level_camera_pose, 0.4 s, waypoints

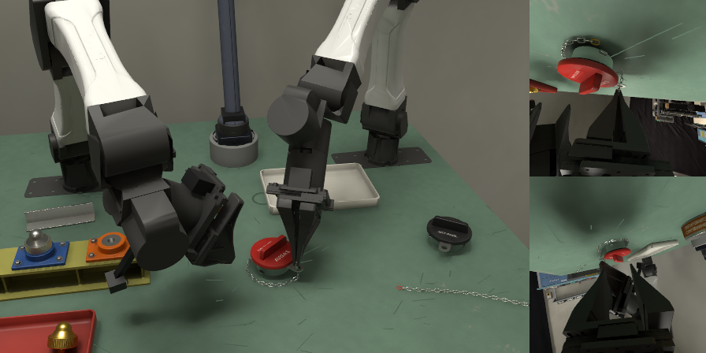R -60 469 576, 64 59 49, -56 -8 83, 40. L 50 501 597, -15 72 -68, 97 -2 -22, 2. Camera 541, 0 52 85, 100 -1 0
R485617394564559549444492583040 L513625399485572432597498478002

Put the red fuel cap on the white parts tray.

R495622404565560548445493583040 L517623403473569433593501463000
